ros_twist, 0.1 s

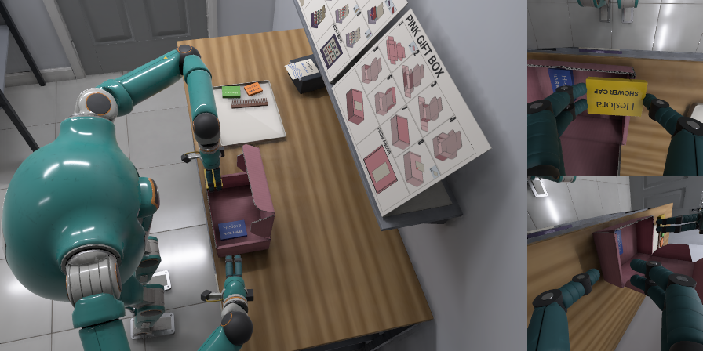R 358 -215 964, 11 77 -62, 10 61 78, 39, tips 0 -29 145, 12 27 147, -12 28 146. L 352 99 938, 3 -10 -99, 1 99 -10, 69, tips 0 44 145, 12 -42 147, -12 -42 146. Base. Camera 282 -591 2120, 16 49 -86, 97 -22 7

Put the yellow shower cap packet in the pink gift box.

right_twist: {linear: {x: 0.000, y: 0.000, z: 0.000}, angular: {x: 0.00, y: 0.00, z: 0.00}}
right_gripper: {position: 0.039}
right_thumb: {thumb_x: 0.000, thumb_y: 0.000, thumb_z: 0.000}
right_index: {index_x: 0.000, index_y: 0.000, index_z: 0.000}
right_middle: {middle_x: 0.000, middle_y: 0.000, middle_z: 0.000}
left_twist: {linear: {x: 0.043, y: -0.202, z: -0.010}, angular: {x: 0.32, y: -0.33, z: 0.00}}
left_gripper: {position: 0.054}
left_thumb: {thumb_x: 0.000, thumb_y: 0.000, thumb_z: 0.000}
left_index: {index_x: 0.000, index_y: 0.000, index_z: 0.000}
left_middle: {middle_x: 0.000, middle_y: 0.000, middle_z: 0.000}
cmd_vel: {linear: {x: 0.000, y: 0.000}, angular: {z: 0.00}}
